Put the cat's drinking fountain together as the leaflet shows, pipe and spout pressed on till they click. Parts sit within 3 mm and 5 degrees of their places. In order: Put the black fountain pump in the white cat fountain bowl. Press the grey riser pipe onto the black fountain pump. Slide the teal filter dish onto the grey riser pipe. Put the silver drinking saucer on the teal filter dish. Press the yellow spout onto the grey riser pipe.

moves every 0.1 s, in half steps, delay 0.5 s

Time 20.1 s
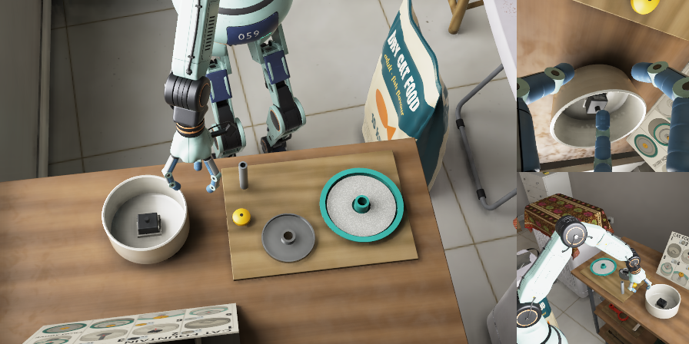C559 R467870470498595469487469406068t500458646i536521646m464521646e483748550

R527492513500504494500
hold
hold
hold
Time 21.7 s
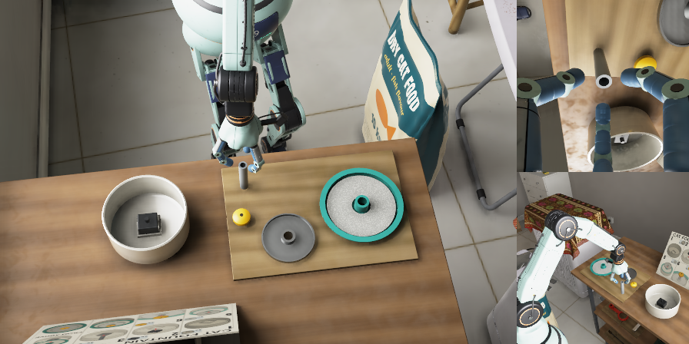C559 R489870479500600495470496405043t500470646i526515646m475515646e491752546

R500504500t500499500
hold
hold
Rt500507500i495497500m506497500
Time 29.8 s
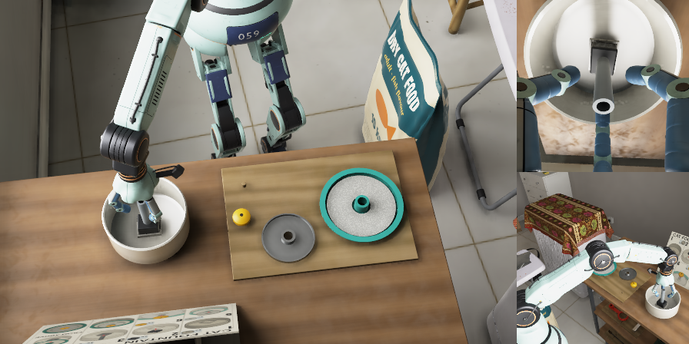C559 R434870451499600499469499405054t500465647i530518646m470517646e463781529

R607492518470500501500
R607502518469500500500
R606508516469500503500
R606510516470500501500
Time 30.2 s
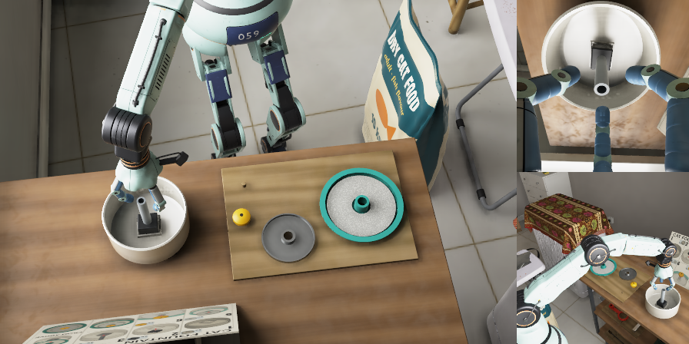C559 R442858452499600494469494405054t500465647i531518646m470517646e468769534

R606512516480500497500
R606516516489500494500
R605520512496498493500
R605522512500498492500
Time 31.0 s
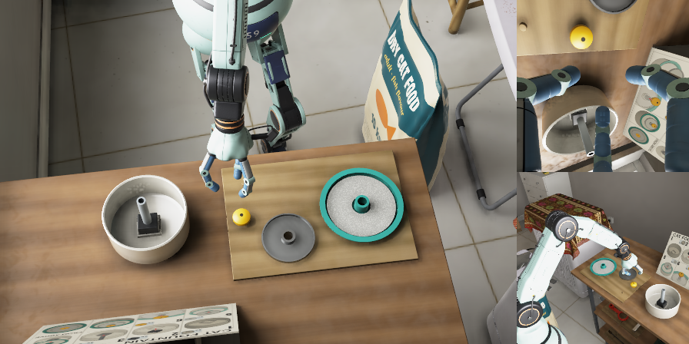C559 R490861459501592460469463413055t500465647i531518646m470517646e491748550

R603530514499496490500
R603530514500496492500
R605530512500498492500
R603530514500498492500
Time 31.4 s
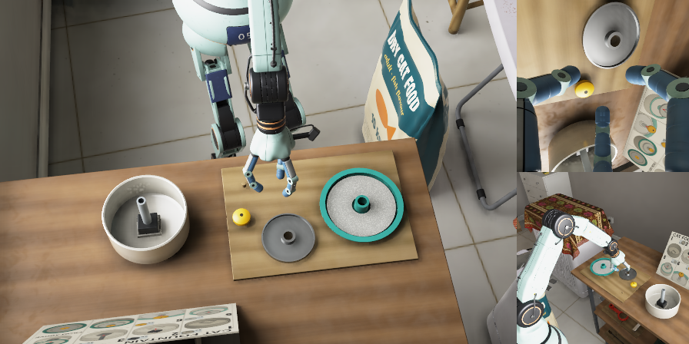C559 R513867462507592460468464412055t500465647i531518646m470517646e500750549

R595528513500498492500
R581522511500498492500
R558518508
R535510505499500496500
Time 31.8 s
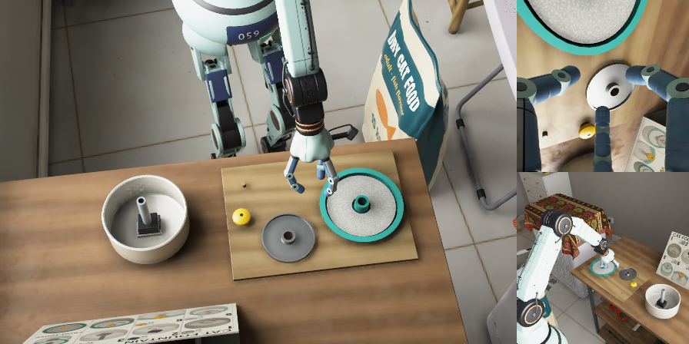C559 R536874465513591460467466412055t500465647i531518646m470517646e509755547

R517506503
hold
hold
hold
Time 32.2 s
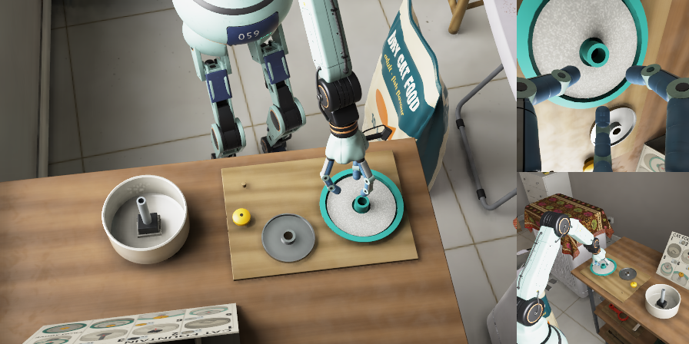C559 R554879467518590461467468411055t500465647i531518646m470517646e517760545

R503508494513500507500
R506516489525500512500
R507520485531500514500
R506520486531500514500
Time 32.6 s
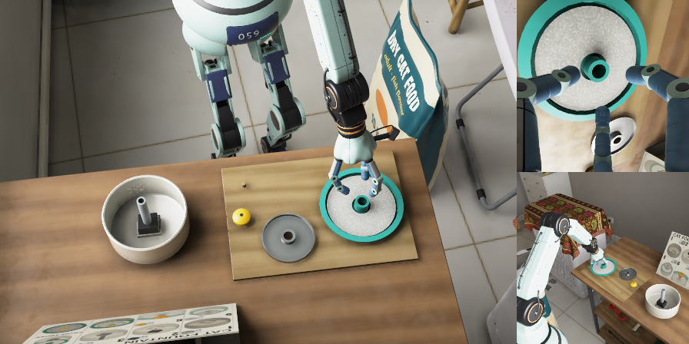C559 R556879467519590460466468411055t500465647i531518646m470517646e518760545

R507522487531500514500
R506522489531500514500
R504526490524500510500
R503530492515500507500
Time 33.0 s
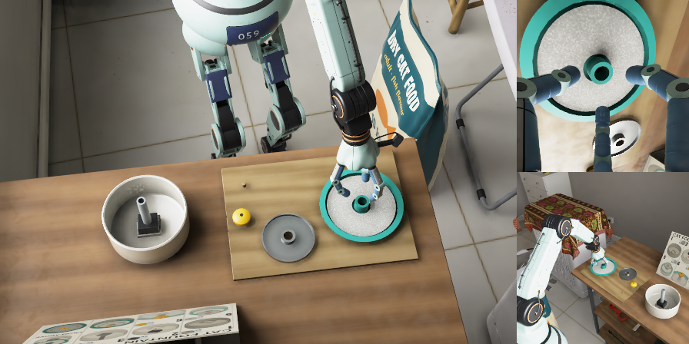C559 R557882466512596475468480407055t500465647i531518646m470517646e520767541

R501530496
R501526499501500501500
R500514500
hold
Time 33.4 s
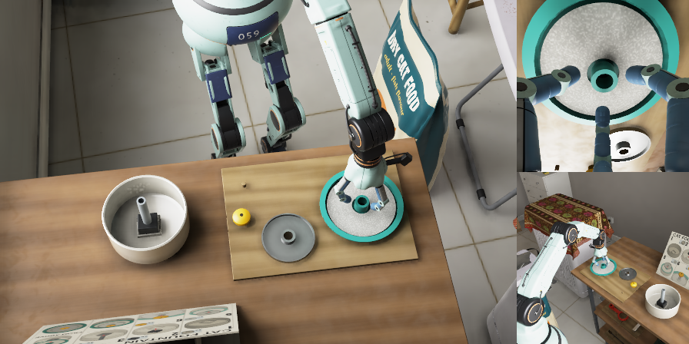C559 R558888464502600496469497405055t500465647i531518646m470517646e524782534

hold
Rt500506500i495497500m505498500
Rt500512500i490494500m510495500
Rt500512500i490494500m510494500
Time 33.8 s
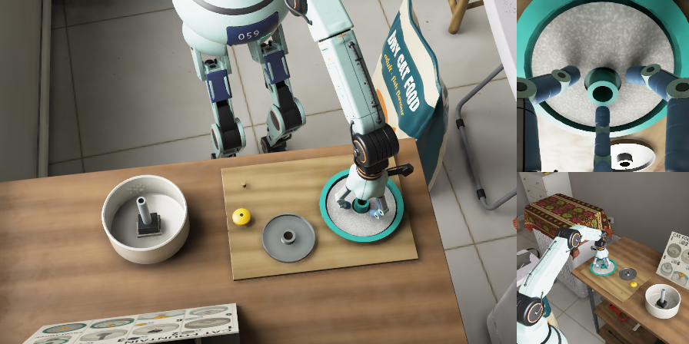C559 R558893463500600500469500405055t500465647i531518646m470517646e525789532

Rt500511500i490494500m510494500
Rt500507498i491495497m509495497
Rt500516492i481489489m520489489
R500498500t500518490i478487486m523487486
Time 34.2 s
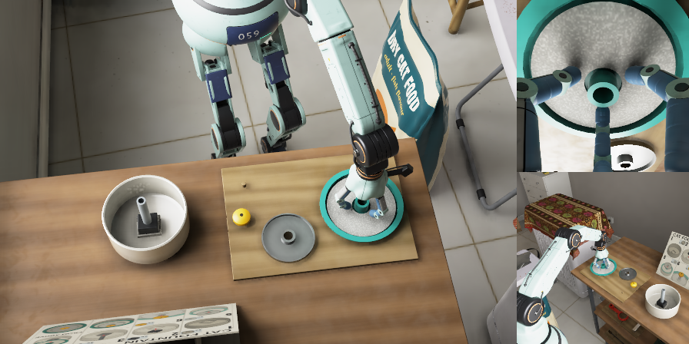C559 R558893463500600499469500405045t500470647i527516647m474515646e525788532

R501484499t500516492i481489489m520488488
R500468500
R500460500m520488488
R500460500t500517492i480487488m522487487
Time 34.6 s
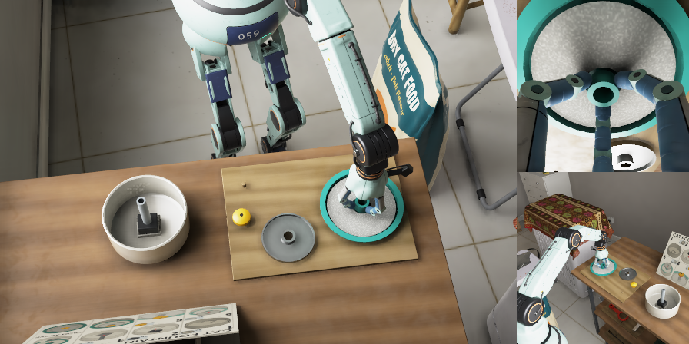C559 R558893463500600499469500405028t500479646i519511646m481511646e525788532

R500474500t500519490i477486485m525486484
Rt500522488i474484482m528484481
Rt500523487i473484481m529483480
hold
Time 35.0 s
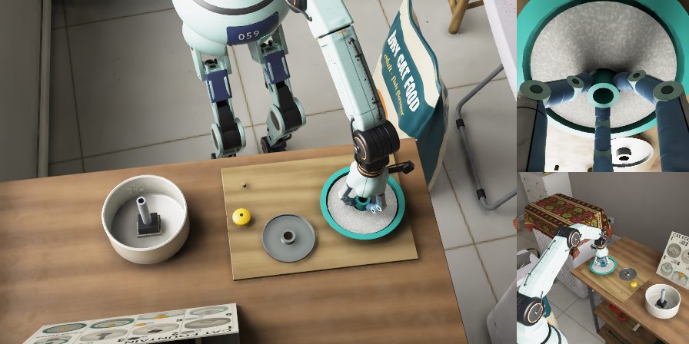C559 R558887463500600499469499405026t500480646i518511645m481511646e524785533

R497498500i473483481
R482492498
R463486497t500523487i472483481m530483479
R438478494
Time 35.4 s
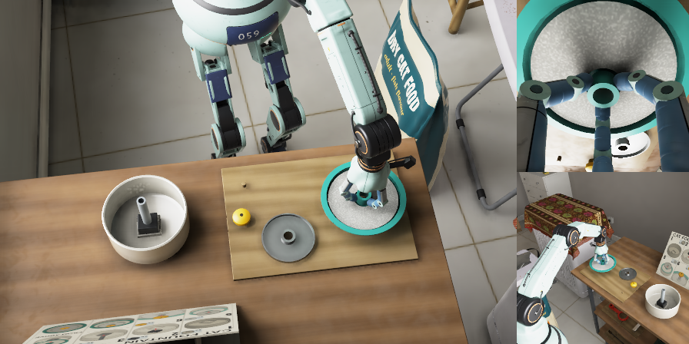C559 R558884463500600499469499405026t500480645i518511645m481511646e524783533

R417470492499500501500
R404464494497500503500
R398462494
R397462492497500500500
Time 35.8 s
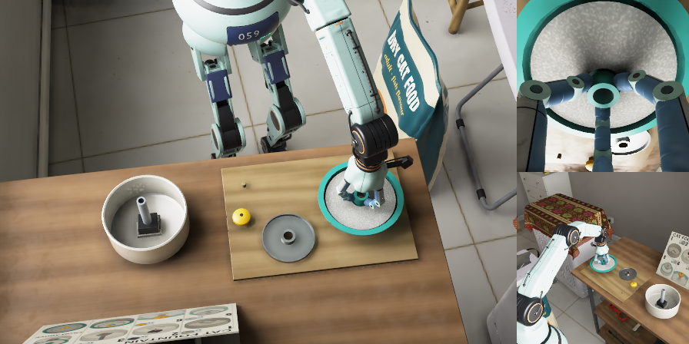C559 R554883463500600499469499405026t500480645i518511645m481511646e522781533

R398464491496500501500
R397462492
R397462492497500503500
R395462491
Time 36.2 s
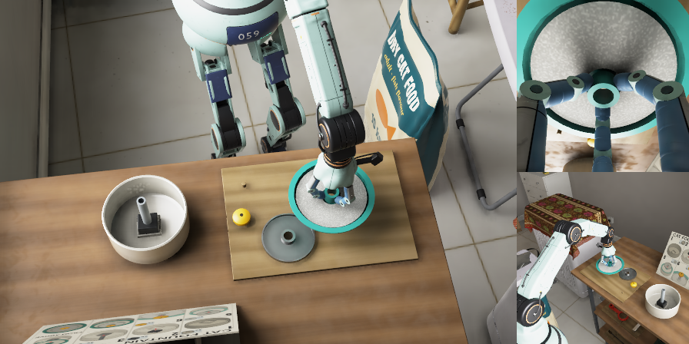C559 R533875461499600498469498405026t500480645i518511645m481511645e511771535

R398464491497500503500
R395466491497500503500
R395470493497500503500
R394474492
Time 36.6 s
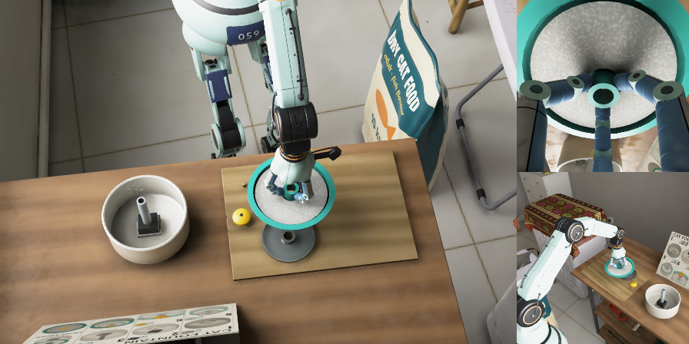C559 R510867459499600495469495405026t500480645i518511645m481511645e500763537

R393478491497500503500
R391484492
R391488492496500501500
R391494492
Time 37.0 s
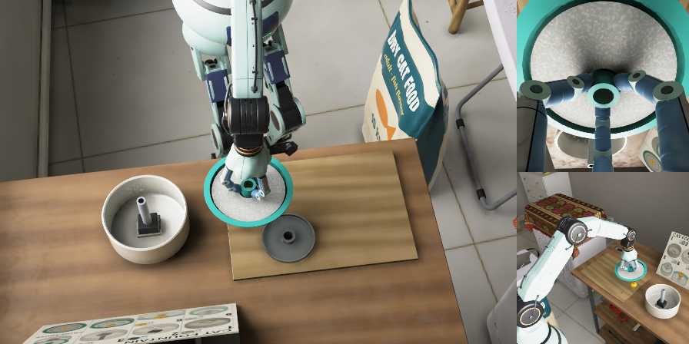C559 R487860457497600493470492405026t500480645i518511645m481511645e490760539

R393498491497500503500
R395502491497500503500i473482480
R407506494497500503500
R434514495
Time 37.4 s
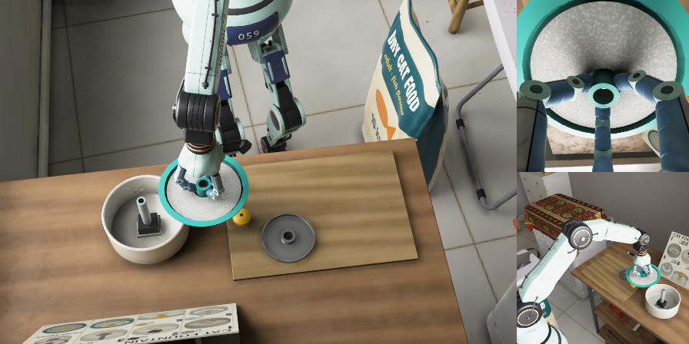C559 R463856455497599490470490405026t500480645i518511645m481511645e480760539

R462520498499500501500
R483514500m531483478
hold
R500498500499500501500
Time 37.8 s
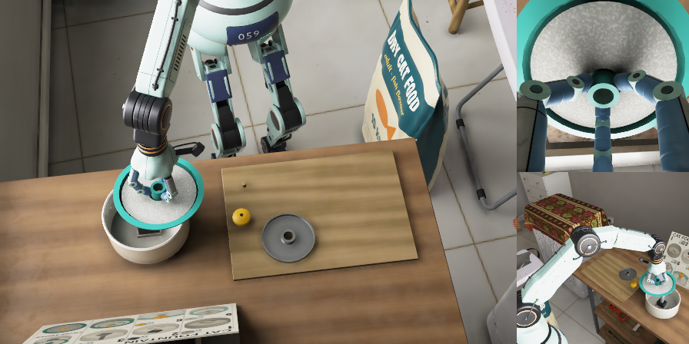C559 R440857453495599489470488405026t500480645i518511645m481511645e469765537

hold
hold
R500506500
R500510500497500500500
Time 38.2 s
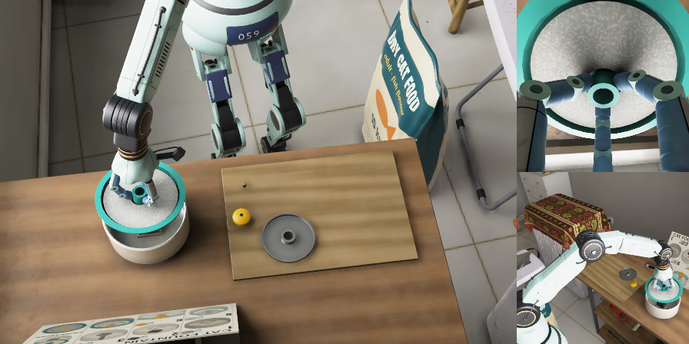C559 R435860453495599488470487405026t500480645i518511645m481511645e466768536

R500508497
R497502494
R497502494503500500500
R499504496507500499500
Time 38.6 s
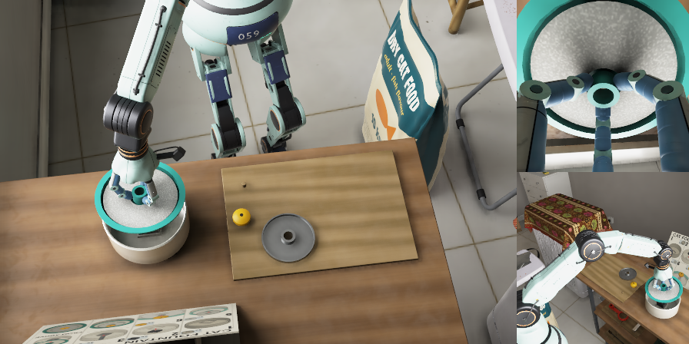C559 R435860453495599488470487406026t500480645i518511645m481511645e466767536

R500506497510500496500
R499506499513500496500
R499504499513500496500
R500504497513500496500
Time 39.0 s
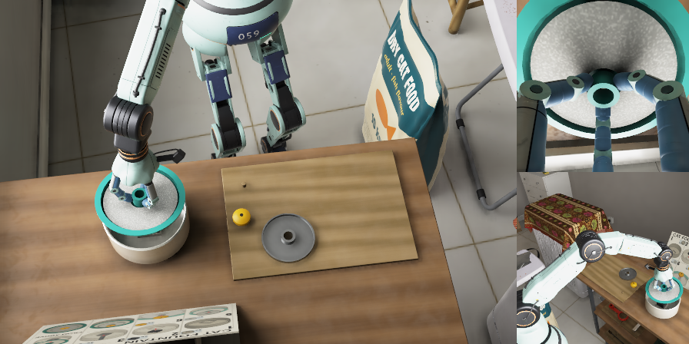C559 R434861452495599487470486406026t500480645i518511645m481511645e466769535

hold
hold
Rm530482478
hold
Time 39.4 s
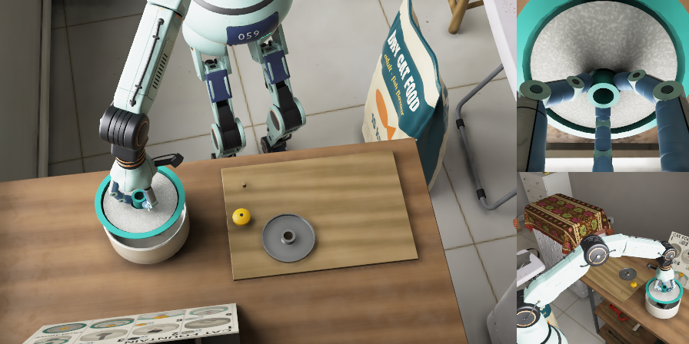C559 R434862451498600496470496405026t500480645i518510645m481511645e464775532

R500502500
R500510500
R501522501
R501534501
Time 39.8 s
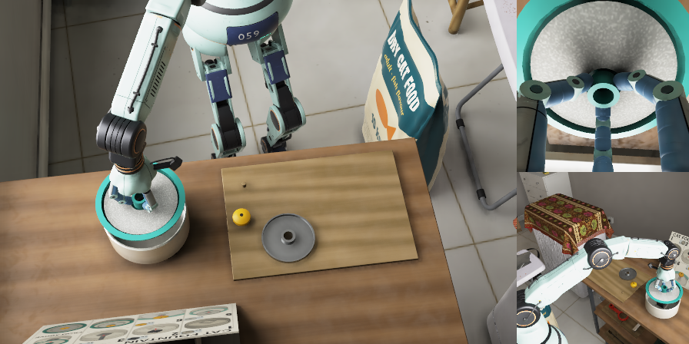C559 R434863451499600500470499405026t500480645i518510645m481511645e463779530

R500542500
R500538500
R501526501
R503516503
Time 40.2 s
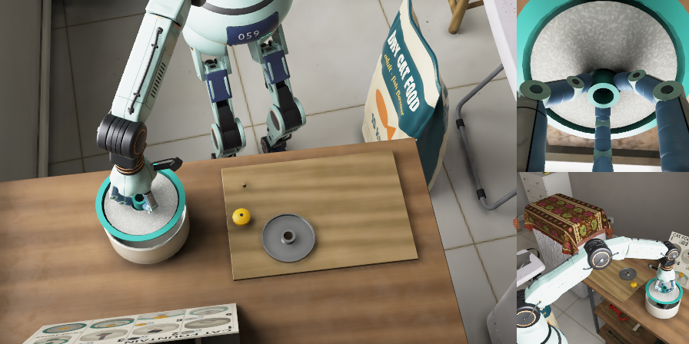C559 R434865451499600500470499405026t500480645i518510645m481511645e463779530

R501508504
R497504503
R494502497
R496500496
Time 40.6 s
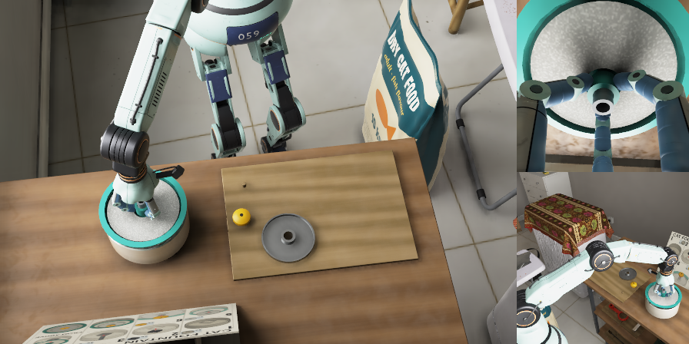C559 R434873451499600500470499405026t500480645i518510645m481511645e463783529

R500500494t500524487i472482480m531482477
R503500497
R506500500500500500500
R503504500
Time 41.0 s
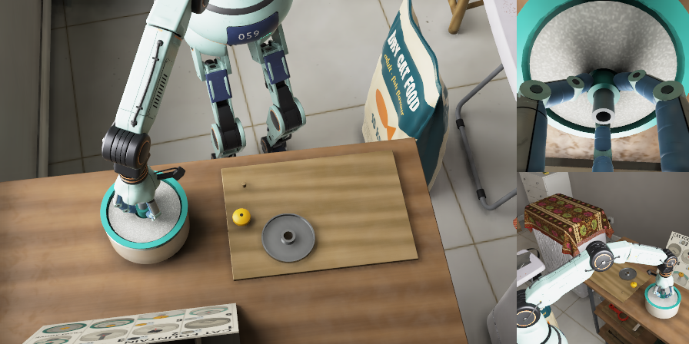C559 R434875452499600500470499405026t500480645i518511645m481511645e463783528

R499508501
R499510501
R500510500
R500508500
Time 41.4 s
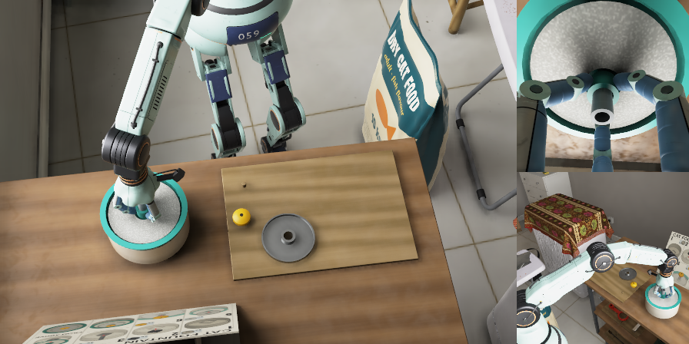C559 R435875451499600500470499405026t500480645i518511645m481510645e463784528

hold
hold
Rt500513494i485490492m517490491
Rt500499500i499500500m501500500
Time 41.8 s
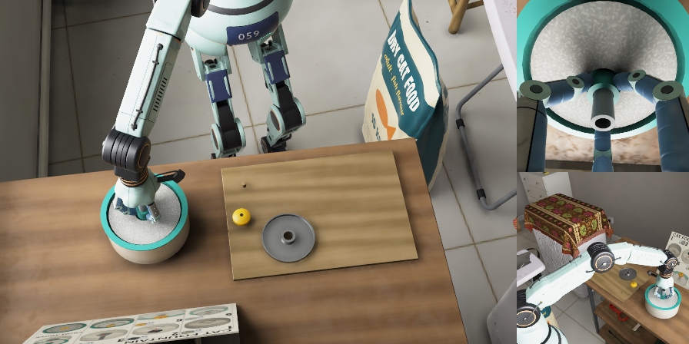C559 R434877451499600500470500405026t500480645i518511645m481510645e463785528

R500500500t500498500i502501500m498501500
Rt500496500i503502500m497502500
Rt500489500i509505500m491505500
Rt500487501i512506501m489507501
Rt500491501i508504501m492505501
Ri505502501m497502501
Ri503501501
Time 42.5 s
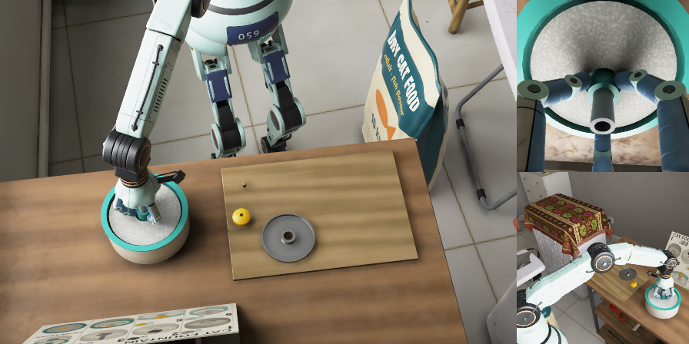C559 R434877451499600500470500405031t500477646i520512645m479512646e463785528

Ri503502501
hold
R500500500
hold
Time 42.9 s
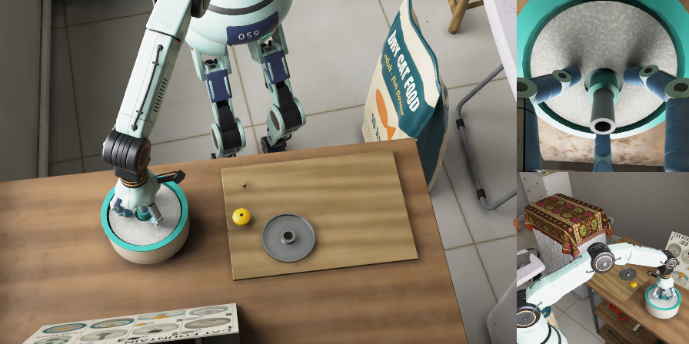C559 R434877451499600500470499405054t500465647i530517647m470517647e463785528

R500498500
R500490500
R500476500
R503454500i499499500
R507428499500500497500
R530428499494500497500
R568450498483500500500
R596476498475500500500
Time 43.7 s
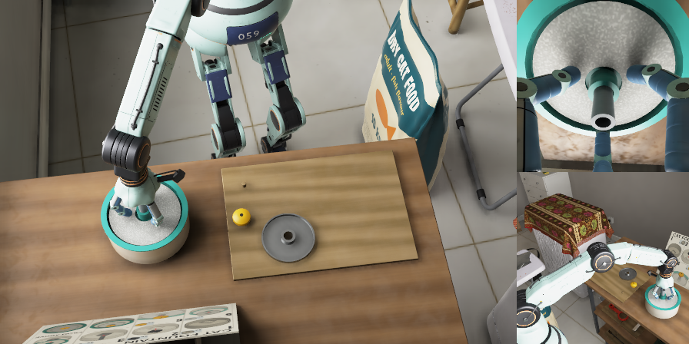C559 R434875451499600500470500405055t500465647i532518647m470517647e463783528

R606492497470500501500
R607502498467500501500
R607508498467500501500
R606514497469500500500
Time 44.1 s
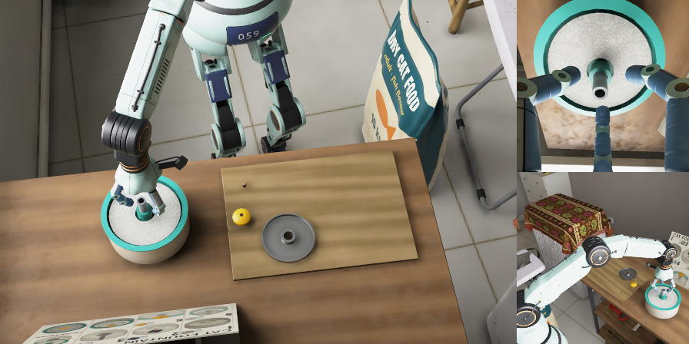C559 R442861451500600494470494405054t500465647i531518647m470517647e468772533

R603522497469500500500
R603530497476500498500
R599534495489498494500
R598542494497498491500
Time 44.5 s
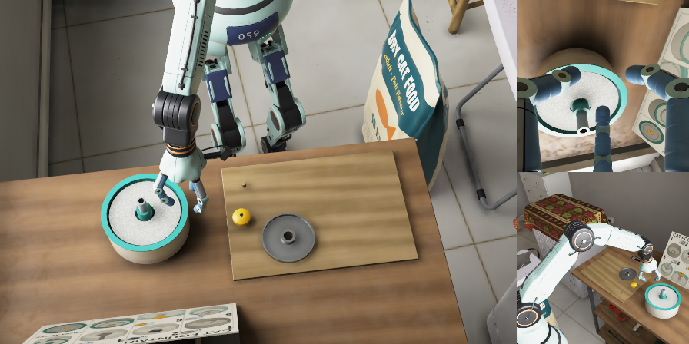C559 R466861450499595470470471409054t500465647i531517647m470517647e481757541

R596546492499498493500
R591548495499498493500
R581546496499498493500
R561538496499498493500
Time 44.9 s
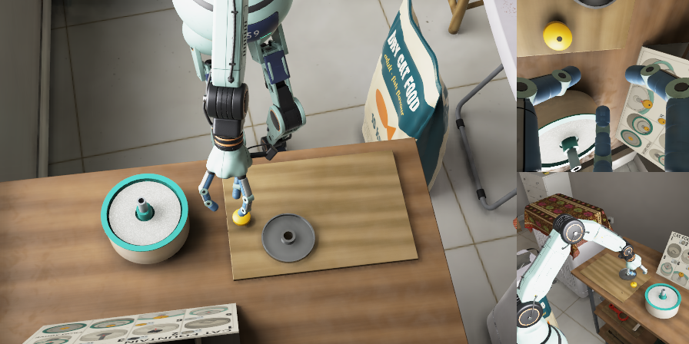C559 R489867449501589455469457415054t500465647i531517647m470517647e490755543

R540528497
R521514499
R508504500
hold
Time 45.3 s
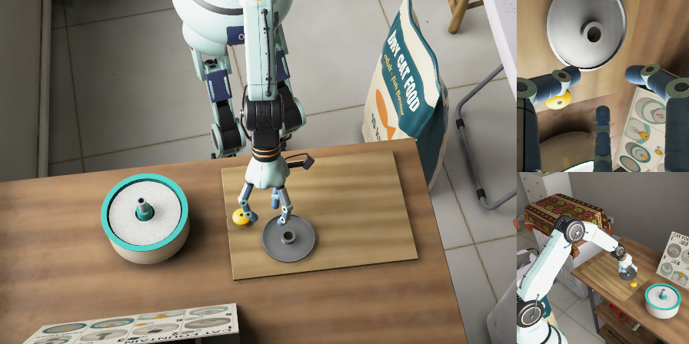C559 R508877448506589454468458415054t500465647i531517647m470517647e499762538

hold
R500510494513500502500
R502518487528500503500
R502522484532500505500
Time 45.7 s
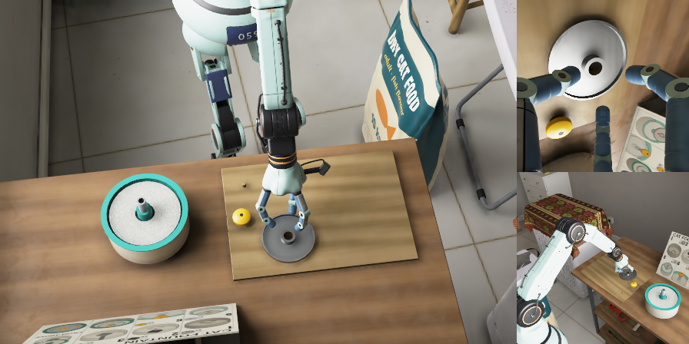C559 R514881447508588454468458415054t500465647i531517647m470517647e501765537

R502522487534500506500
R502522487534500506500
R503522486532500505500
R502522487530500504500
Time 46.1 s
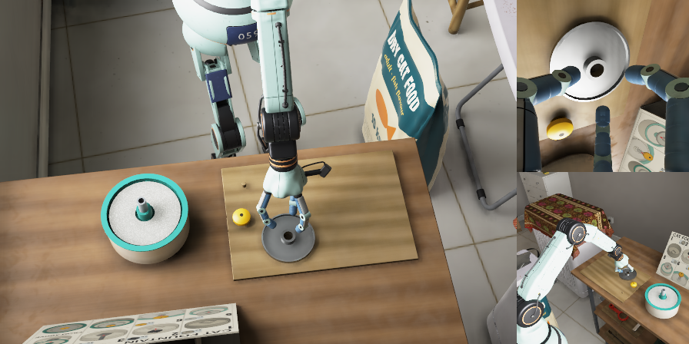C559 R514883446506593463468467411054t500465647i531517647m470517647e501769534

R500526492527500504500
R501528496
R501526499504500501500
R500516500
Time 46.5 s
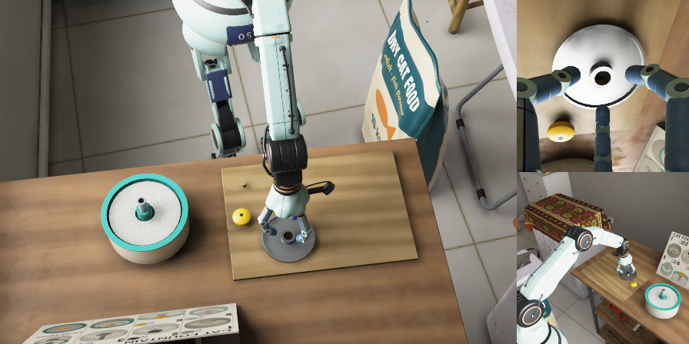C559 R515888444502599488469489405054t500465647i531517647m470517647e502784526

hold
hold
hold
Rt500512500i489494500m511494500
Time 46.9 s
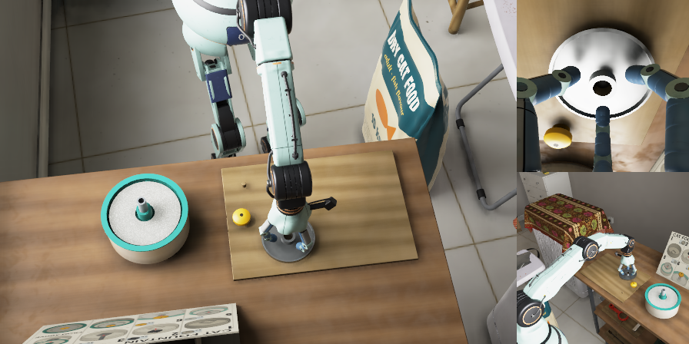C559 R515894443500600500469500405054t500465647i531517647m470517647e503798522

hold
Rt500512500i489494500m511493500
Rt500504499i495497498m506497498
Rt500513495i484491492m517490492
Rt500523488i473485482m528484481
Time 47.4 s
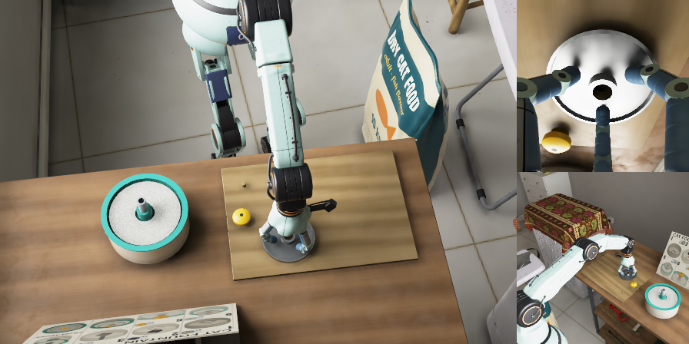C559 R515894443500600500469500405050t500468647i529516647m472516647e503798522

R500490500t500526485i469483478m532481477
R500474500t500525486i470483479m531482478
R500462500t500519491i477487486m524485485
R500458500t500517492i479487488m523486486
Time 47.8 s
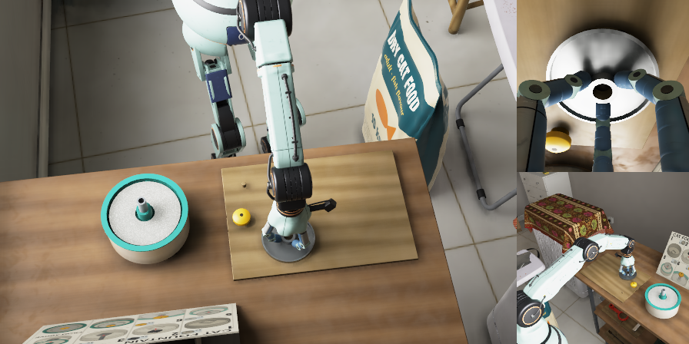C559 R515894443500600500469500405028t500478646i519510646m481512647e503798522

R500468500t500520490i475485485m526484483
R500484500t500523487i472484481m529483479
R500496500t500525485i470482478m532481476
Rt500525486m532481477
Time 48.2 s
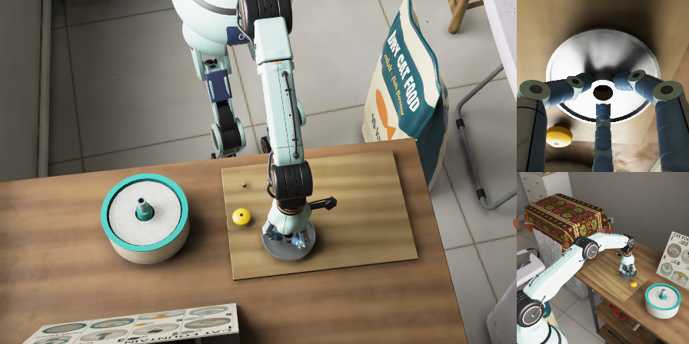C559 R515890443500600500469500405026t500480645i518511645m482511646e502795522

hold
R492496500t500525486i469482478m532481476
R477488503
R458476505497500500500
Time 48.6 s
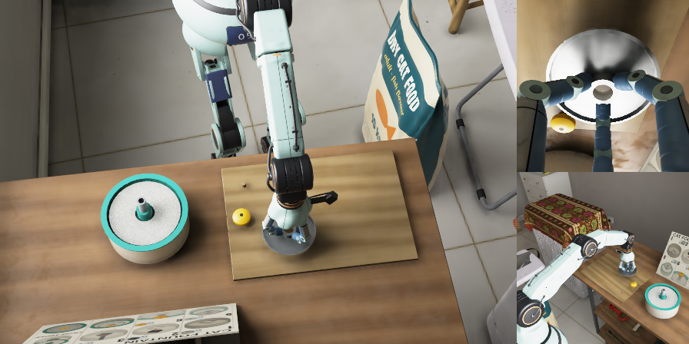C559 R515886443500600500469500405026t500480645i518510645m482511646e502793523

R435462508
R418454511496500501500
R411450512496500501500
R408448512496500501500
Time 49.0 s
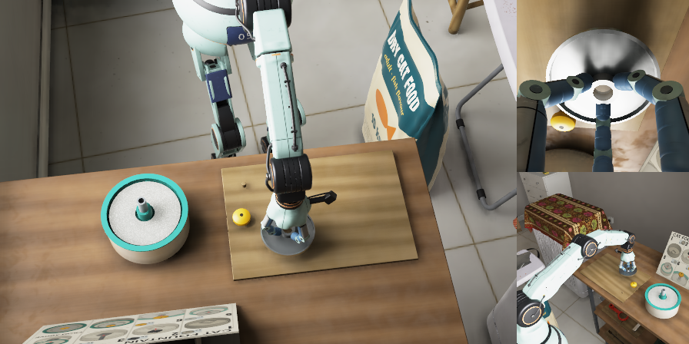C559 R513885443500600500469500405026t500480645i518510645m482511646e501792523

R408448512496500504500
R407450511496500504500
R405452512496500501500
R402456512496500501500
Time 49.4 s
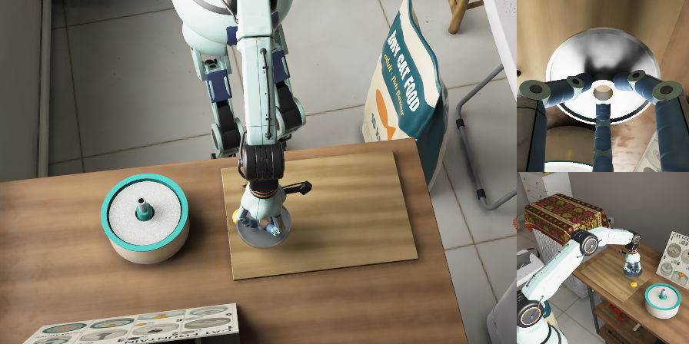C559 R496875445499600497469497405026t500480645i518510645m482511646e493780527

R402462512497500503500
R399470512497500503500
R398480513496500501500i470482478
R401490513496500501500
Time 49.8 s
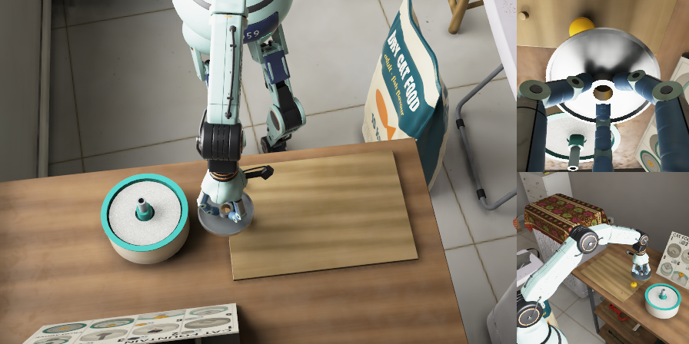C559 R475865447498600493469492405026t500480645i518510645m482511646e484770532

R404500513497500503500
R422510512497500503500
R450518507497500503500
R475516503
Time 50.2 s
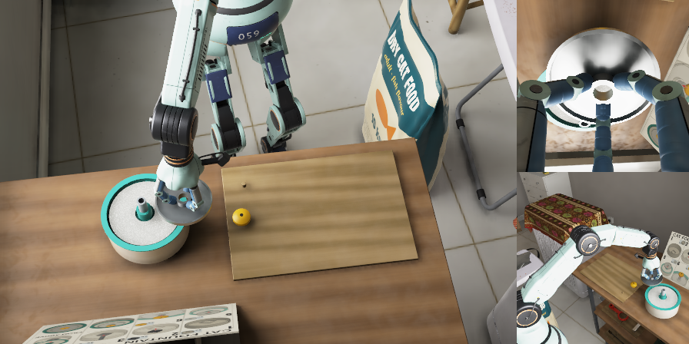C559 R453858450497599490470489405026t500480645i518510645m482511646e474766535

R493508501
hold
hold
hold
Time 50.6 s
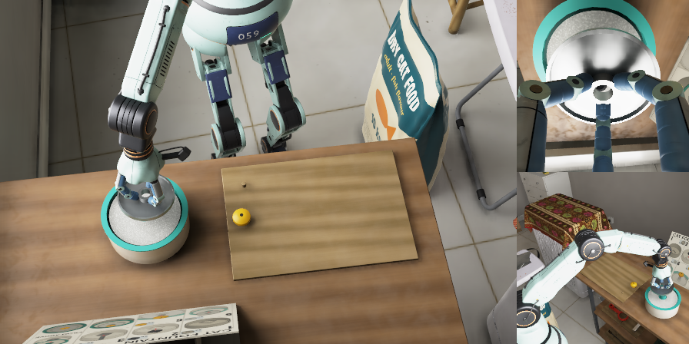C559 R436860452496599487470487406026t500480645i518510645m482511646e466767536

R500504500499500501500
R500508500496500501500
R500508497
R499502496500500500500
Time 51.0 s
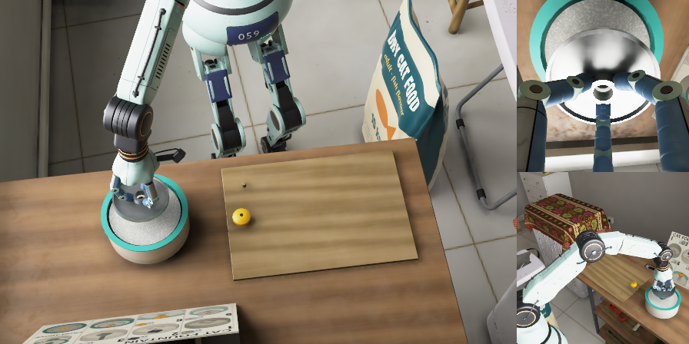C559 R435861452495599487470486406026t500480645i518510645m482511646e466768536

R499502496504500499500
R499504496507500499500
R499506499511500497500
R500504500513500496500
R501506499513500496500i471481479
